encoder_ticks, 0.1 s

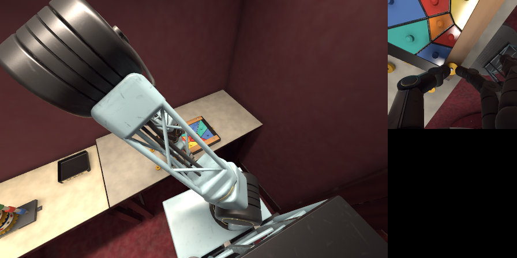R joints -57 33 -47 144 64 26 101, 431 102 922, 1 0 -100, -84 -54 -1, 8, tips 0 -16 172, 30 99 174, 0 16 175, -30 109 170. Torso joints 561. Base. Head -24 52. Camera 8 172 1705, 57 -25 -79, -40 -92 0
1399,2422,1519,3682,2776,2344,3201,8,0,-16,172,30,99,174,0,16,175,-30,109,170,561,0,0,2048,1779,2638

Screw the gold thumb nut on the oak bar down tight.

1395,2435,1519,3679,2799,2347,3249,0,0,-2,166,30,95,176,0,-12,162,-30,110,169,560,0,0,2048,1779,2638
